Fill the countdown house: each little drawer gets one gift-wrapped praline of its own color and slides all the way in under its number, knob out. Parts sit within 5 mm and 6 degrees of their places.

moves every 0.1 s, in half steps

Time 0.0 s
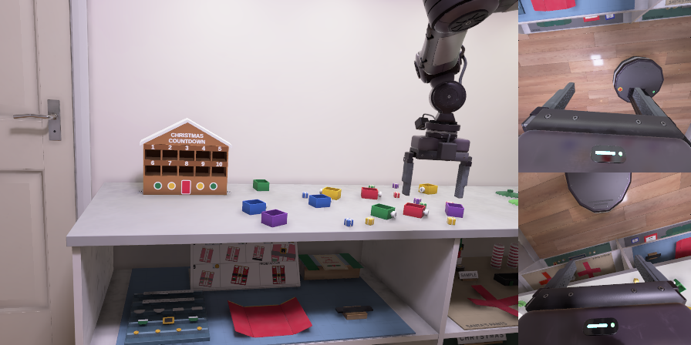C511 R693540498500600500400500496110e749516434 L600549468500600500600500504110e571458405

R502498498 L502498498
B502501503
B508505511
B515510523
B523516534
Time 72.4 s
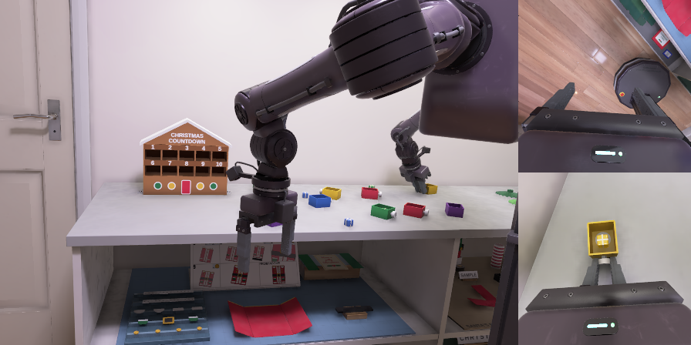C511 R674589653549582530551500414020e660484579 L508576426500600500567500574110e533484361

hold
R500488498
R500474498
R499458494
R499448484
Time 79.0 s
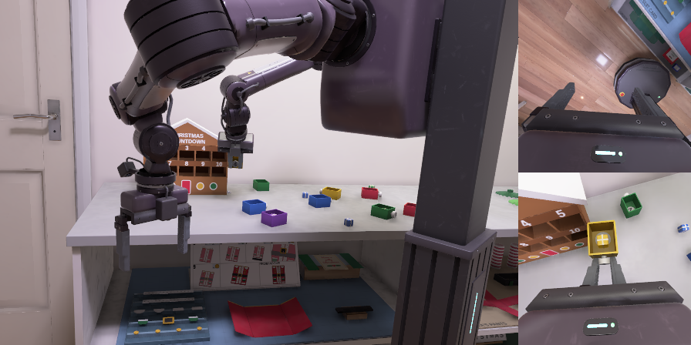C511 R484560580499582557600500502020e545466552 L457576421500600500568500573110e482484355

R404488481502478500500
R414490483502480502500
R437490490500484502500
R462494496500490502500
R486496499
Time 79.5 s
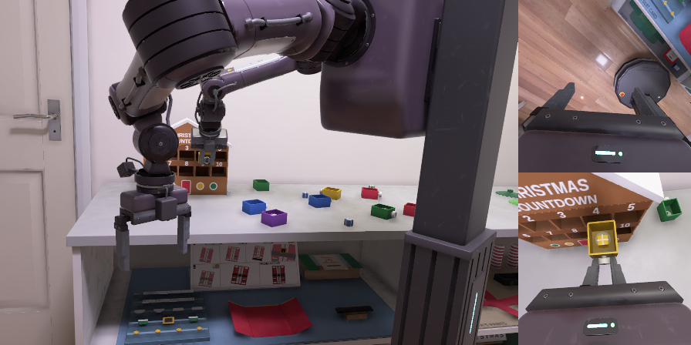C511 R459558576488582556598500520020e535470539 L457576421500600500568500573110e482484355

hold
hold
hold
hold
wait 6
R506498501
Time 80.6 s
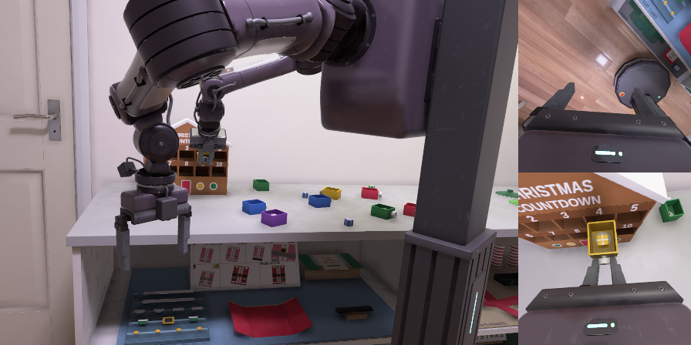C511 R459557576488582556598500521020e535470539 L457576421500600500568500573110e482484355

R508498502
R506498501
hold
hold
R501498506
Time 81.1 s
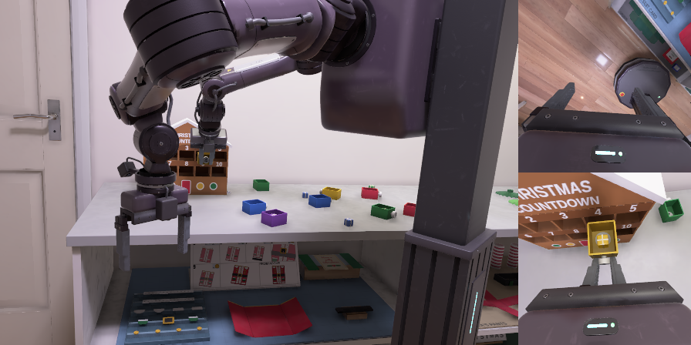C511 R459557577488582556598500521020e535470539 L457576421500600500568500573110e482484355

R499498512502500500500
R499498516
R501498516
R502498509
hold
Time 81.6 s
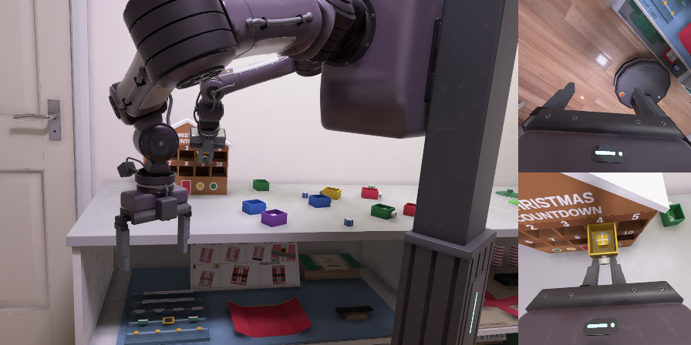C511 R458557580488582557598500521020e535471538 L457576421500600500568500573110e482484355

R506498501
hold
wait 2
R503498513
R498498526e498522491
R496500536e493534484
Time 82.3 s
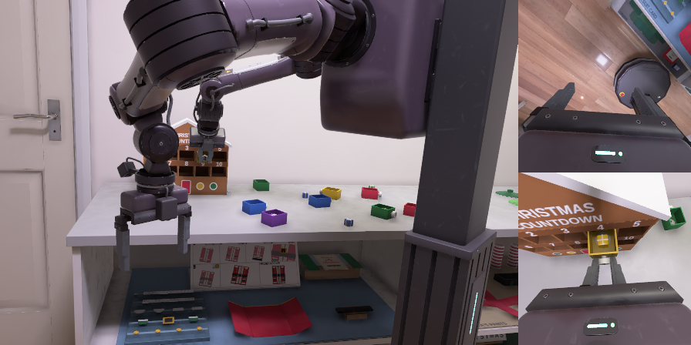C511 R457558584488582556598500521020e535473538 L457576421500600500568500573110e482484355

R495500542
R495498540
R495496532
R493492521502498502500
R501496513502498502515
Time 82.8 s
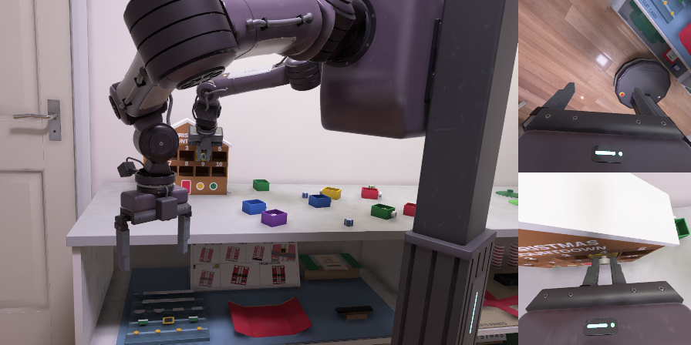C511 R455557593488582556598500521020e531481529 L457576421500600500568500573110e482484355

R509500508500500500500
hold
hold
hold
hold
hold
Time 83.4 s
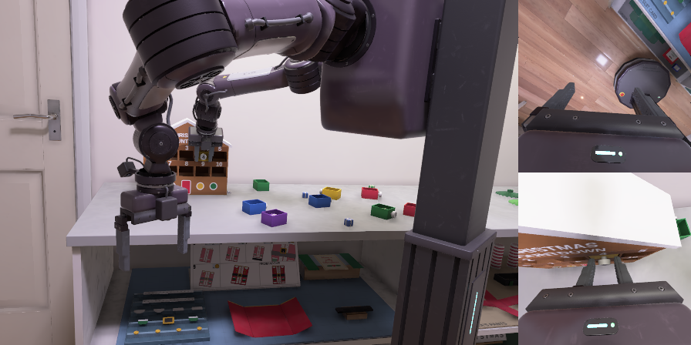C511 R455558593488582556598500521035e530483527 L457576421500600500568500573110e482484355

hold
R520510492500502498500e518486541
R519498479500502500500e533472577
R515482470498504508500e537476574
R525484469497514514530e535486557
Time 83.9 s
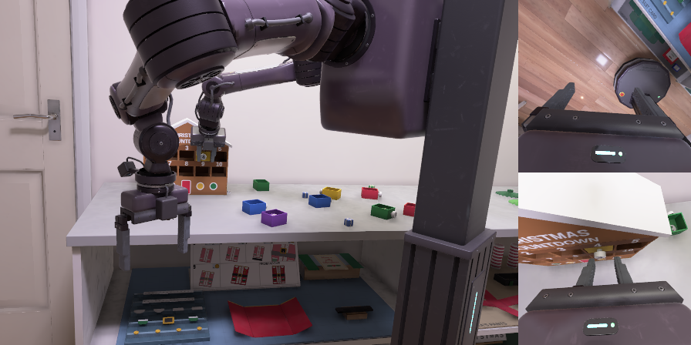C511 R457558590488582556598502519035e537478540 L457576421500600500568500573110e482484355

R543498470491528521500e536492551
R556506479488540526500e547504555
R561510493487546530500e552514552
R561514503485550532500e550518543
R559516509485554532500e547518537
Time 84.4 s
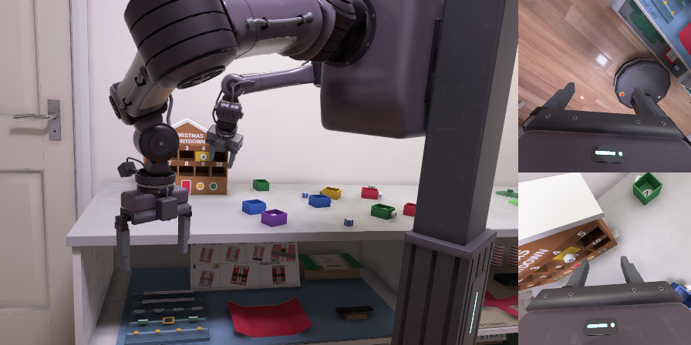C511 R472560587487584552592530475065e551479556 L457576421500600500568500573110e482484355

R557516510485554532500
R552512513485554532500
R552512517485556530500
R551514519487556530500
R548514523488556528500
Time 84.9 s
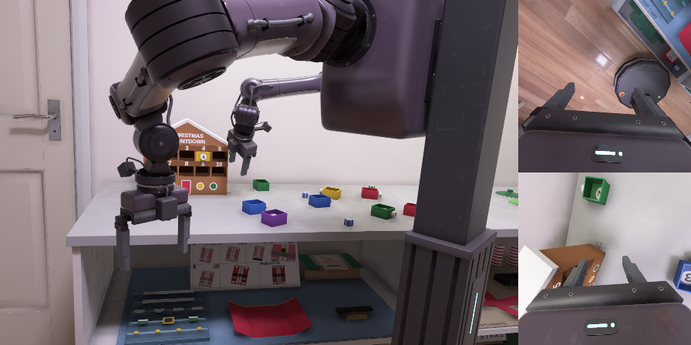C511 R486564591488587548554546429065e566485564 L457576421500600500568500573110e482485355

R546514526486556528500
R543514528486556528500
R540514531486556528500
R538512533488556528500
R537514537488558526500
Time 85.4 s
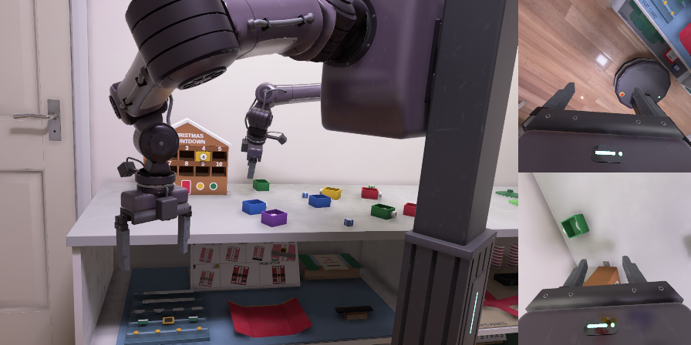C511 R497568600489590542496542409065e577491568 L457576421500600500568500573110e482485355

R535514538487558524500
R530512541487558524500e514506501
R527512545487558524500
R525512546487558524500
R524514548489558522500
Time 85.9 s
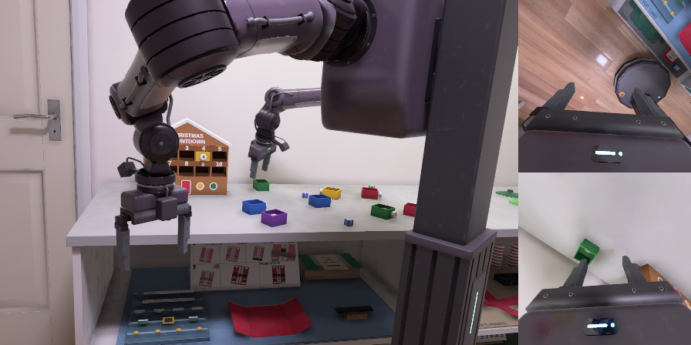C511 R504572612491593536439523424065e582494568 L457576421500600500568500573110e482484355

R522514550489558522500
R520514551488558520500
R517512553488554518500
R512508548490548516500
R508506537493536513500
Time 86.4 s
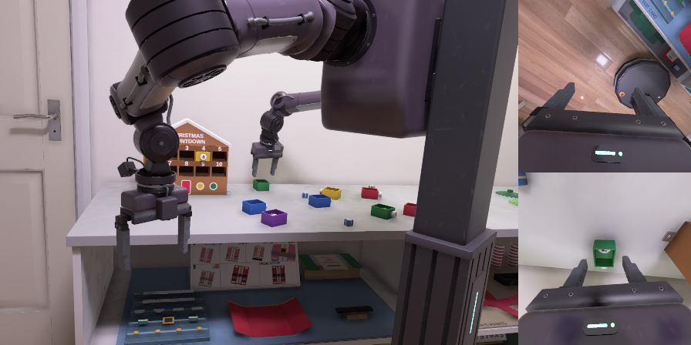C511 R508575627492595530407503463065e578495566 L457576421500600500568500573110e482484355

R508504522496524507500
R504500509499512504500
hold
hold
hold
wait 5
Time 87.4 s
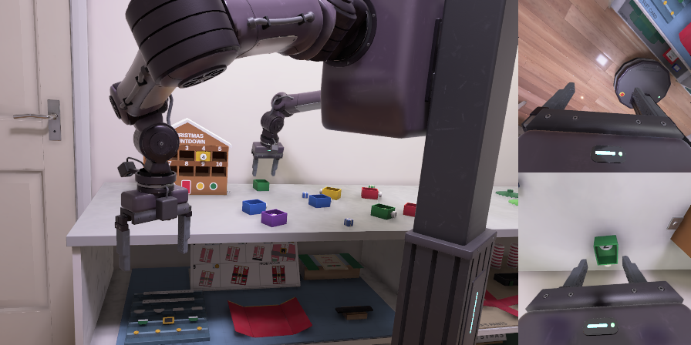C511 R509576629492595530404501470065e575495565 L457576421500600500568500573110e482484355

R498518500
R493536503
R495544503
R500542502500500500480
R502530498
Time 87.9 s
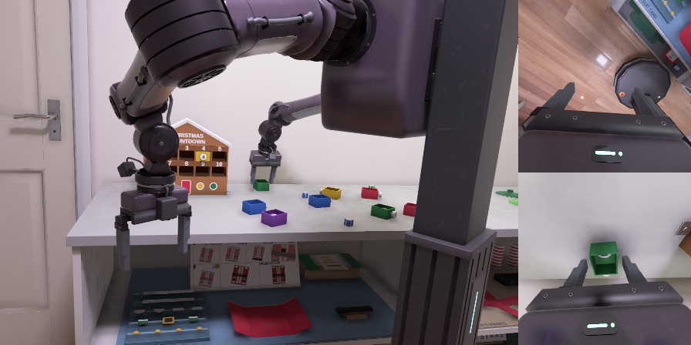C511 R507585630492595529405501470065e568497561 L457576421500600500568500573110e482484355

R504516499
hold
R505500497
hold
hold
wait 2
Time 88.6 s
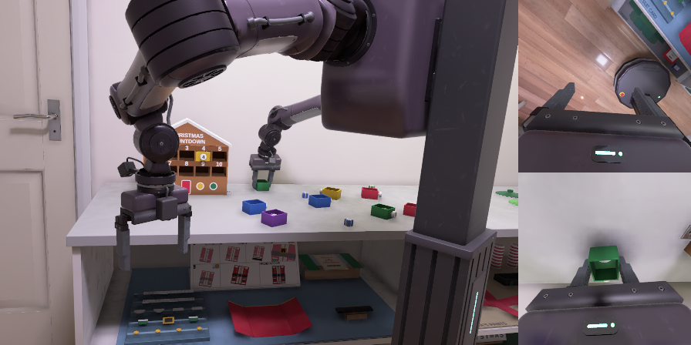C511 R507588630492595529405501470048e566497560 L457576421500600500568500573110e482484355

R505482497
R505464497500498500500
R505452495500492502500
R506450491500482502500
R507458485500468500500
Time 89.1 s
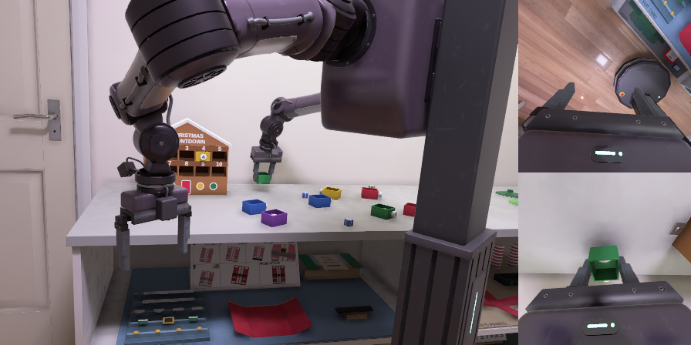C511 R507580629490595529406500466048e574496565 L457576421500600500568500573110e482484355

R509468479500456500500e545486520
R511480476500448500500
R511490476500444500500
R511496476500442500500
R511496476500442500500
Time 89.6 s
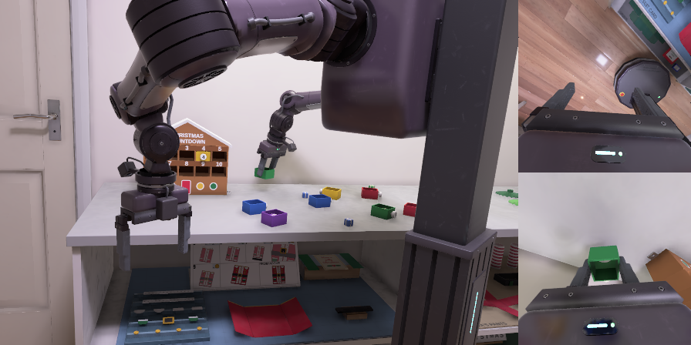C511 R510574623477595521436501423048e588493569 L458576421500600500568500573110e482484355

R509496475498444500500
R509496475498444500500
R509496475500444502500
R509498475500442502500
R511500476500442500500
